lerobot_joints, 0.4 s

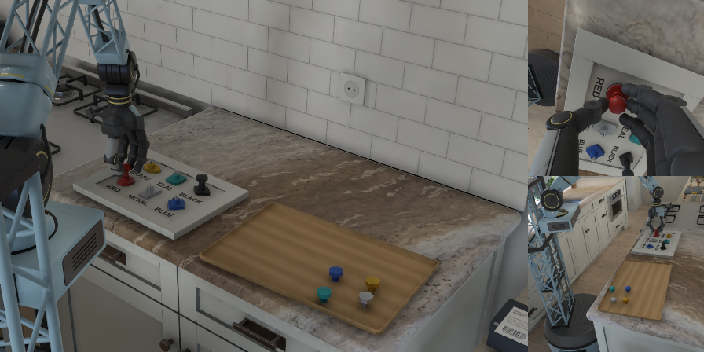R joints -10 48 1 98 -1 34 18, 738 133 984, -1 0 -100, 99 -10 -1, 27, tips 0 -23 175, 30 18 176, 0 27 178, -30 18 176. Torso joints 680. Camera -864 -718 1913, 85 24 -47, 29 -96 2
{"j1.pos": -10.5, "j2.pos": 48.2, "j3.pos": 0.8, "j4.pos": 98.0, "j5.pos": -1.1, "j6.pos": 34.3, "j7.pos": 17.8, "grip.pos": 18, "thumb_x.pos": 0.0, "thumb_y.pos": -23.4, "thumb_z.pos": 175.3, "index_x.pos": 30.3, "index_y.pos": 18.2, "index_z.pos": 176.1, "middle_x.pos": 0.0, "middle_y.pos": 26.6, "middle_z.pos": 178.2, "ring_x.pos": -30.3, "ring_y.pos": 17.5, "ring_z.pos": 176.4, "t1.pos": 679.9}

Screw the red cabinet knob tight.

{"j1.pos": -20.1, "j2.pos": 48.8, "j3.pos": -12.1, "j4.pos": 98.1, "j5.pos": 15.2, "j6.pos": 34.8, "j7.pos": 57.1, "grip.pos": 8, "thumb_x.pos": 0.0, "thumb_y.pos": -15.9, "thumb_z.pos": 172.9, "index_x.pos": 30.3, "index_y.pos": 18.9, "index_z.pos": 176.2, "middle_x.pos": 0.0, "middle_y.pos": 15.8, "middle_z.pos": 175.3, "ring_x.pos": -30.3, "ring_y.pos": 17.4, "ring_z.pos": 176.4, "t1.pos": 679.9}
